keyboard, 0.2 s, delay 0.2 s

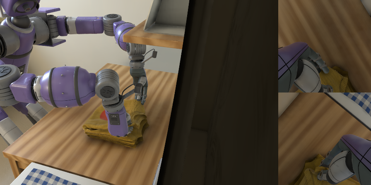R -20 500 646, 25 64 73, -4 76 -65, 0, tips 16 38 125, 21 52 126, 3 48 126, -13 47 122. L 21 497 824, -9 63 -77, -25 -76 -60, 29, tips 13 -26 124, 21 -68 125, 4 -71 126, -13 -71 121. Base. Camera 592, 2 49 87, 100 -3 0

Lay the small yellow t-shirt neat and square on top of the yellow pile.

L> d4 f3 w4 j1 z4
